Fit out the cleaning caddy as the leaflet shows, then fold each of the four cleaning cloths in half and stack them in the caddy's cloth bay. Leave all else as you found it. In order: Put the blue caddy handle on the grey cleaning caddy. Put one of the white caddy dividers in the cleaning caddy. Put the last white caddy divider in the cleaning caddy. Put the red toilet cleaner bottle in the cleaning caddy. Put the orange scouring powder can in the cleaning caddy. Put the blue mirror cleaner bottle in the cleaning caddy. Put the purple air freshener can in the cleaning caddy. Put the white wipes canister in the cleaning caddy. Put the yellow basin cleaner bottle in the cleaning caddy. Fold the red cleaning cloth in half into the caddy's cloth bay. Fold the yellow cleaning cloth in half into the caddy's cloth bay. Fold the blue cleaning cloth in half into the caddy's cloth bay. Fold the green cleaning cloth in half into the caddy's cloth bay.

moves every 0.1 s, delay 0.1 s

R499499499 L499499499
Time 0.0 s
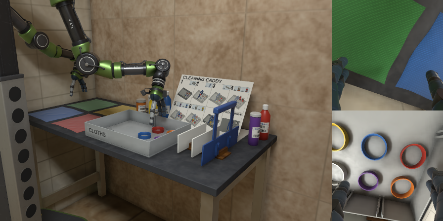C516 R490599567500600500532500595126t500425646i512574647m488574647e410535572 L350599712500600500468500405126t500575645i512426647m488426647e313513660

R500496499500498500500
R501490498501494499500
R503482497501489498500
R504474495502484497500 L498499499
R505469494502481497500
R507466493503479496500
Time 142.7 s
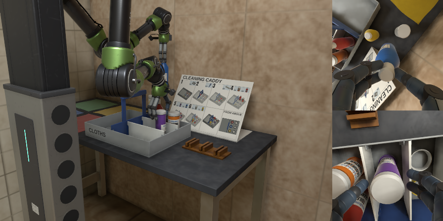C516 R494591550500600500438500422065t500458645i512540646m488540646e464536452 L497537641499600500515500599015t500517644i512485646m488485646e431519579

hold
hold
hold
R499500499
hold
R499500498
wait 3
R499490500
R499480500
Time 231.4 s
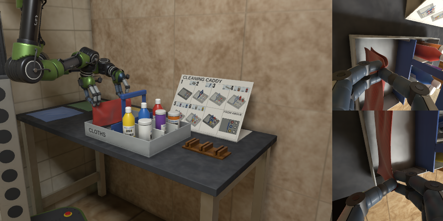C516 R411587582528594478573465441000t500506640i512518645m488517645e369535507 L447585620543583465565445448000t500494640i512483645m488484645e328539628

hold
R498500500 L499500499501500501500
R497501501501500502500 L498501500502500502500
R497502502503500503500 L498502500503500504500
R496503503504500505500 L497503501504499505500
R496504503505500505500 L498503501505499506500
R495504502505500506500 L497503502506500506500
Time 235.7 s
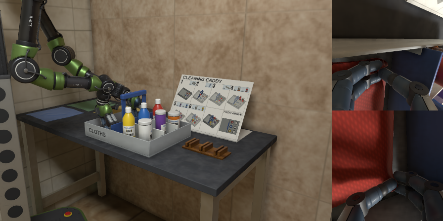C516 R435617563530593477572462442000t500506640i512518645m488516645e362536519 L470615601545582464564443449000t500493640i512483645m488483646e362531628

R498500501
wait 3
R499499500
hold
hold
Rt500512492i500485495m500486495 Lt500487491i500515494m500516493
Rt500497499i500492498m500493498 Lt500503499i500508497m500508497
Rt500478504i500500501m500502501 Lt500521504i500499500m500499500
Rt500475505i500504502m500505502 Lt500527505i500496501m500495501
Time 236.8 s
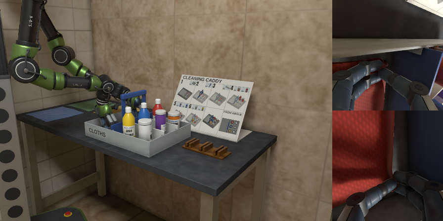C516 R434617563530593477572462442000t500505641i512517645m488516645e362536519 L470615601545582464564443449000t500494640i512483645m488483646e362531628

Rt500472505i500506502m500507502 Lt500529505i500494502m500493502
Rt500486502m500505501 Lt500515502m500495501
Rm500502500 Lt500505501i500498501
Rt500495501 Lt500499500
Rt500495501
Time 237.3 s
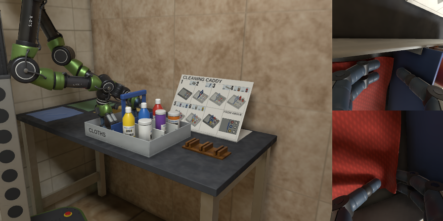C516 R435617563530593477572462442025t500479645i512521647m488521646e362536519 L470615601545582464564443449026t500522646i512479647m488479646e362531628

hold
Rt500494502
Rt500494502
hold
Rt500493502
L499499500
R498496500 L499494500
R497489500t500493502 L498487500
R496479501500500501500 L496477502500500501500
R494470503t500498501 L495470503501500503500
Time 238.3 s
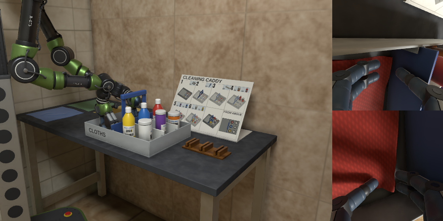C516 R434614563529593477572463442031t500473647i512521647m488521646e361536518 L470612601545582464564443448026t500522646i512479647m488479646e359533628

R492466505501500502500t500503499 L492465506503500504500
R491465507502500502500t500505499 L491464508504499505500
R490466509503500504500 L488465510505499506500
R490467512503500504500 L487467512506500507500
R489469515504500505500 L486470515507500508500
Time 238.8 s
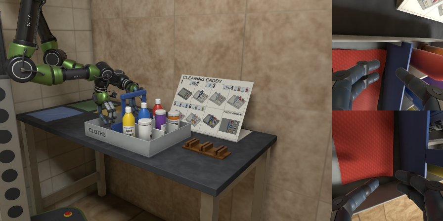C516 R431602566526594479574466441028t500477646i512521647m488521646e360535517 L467599604539586469568450446026t500522646i512479647m488479646e351535628

R488470518504500506500 L485471517507500509500
R487471519505500506500 L483472518508500510500
R487472519505500506500 L483472518508500510500
R488475517505500506500 L485475516507500509500
R489478514504500505500 L487479514506499508500
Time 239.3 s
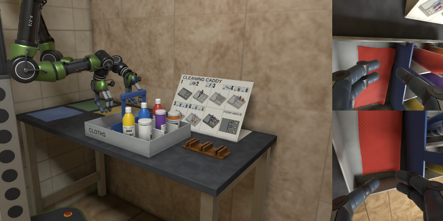C516 R426588574518597486576477439027t500477646i512521647m488521646e362536516 L460587612527594479573466441026t500522646i512479647m488479646e346537628

R492483511503500504500 L490483511505500506500
R494487508502500503500 L492487508504500505500
R496492505 L495492505
hold
hold
